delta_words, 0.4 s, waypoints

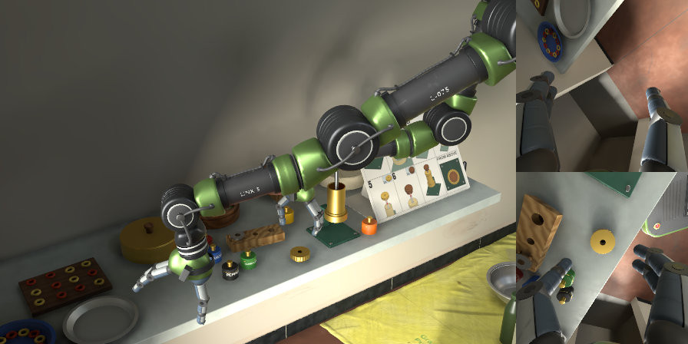R 82 946 1528, 0 100 0, 88 0 -48, 88, tips 0 -53 145, 12 52 147, -12 52 147. L -214 821 1043, -46 88 12, 85 48 -22, 126, tips 0 75 145, 12 -74 147, -12 -74 147. Base. Camera 1061, -2 45 89, 100 4 0

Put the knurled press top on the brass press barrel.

R down 26 near 1 tipaway 0 close 10t500505500i500496500m500495500 L right 0 B500500500
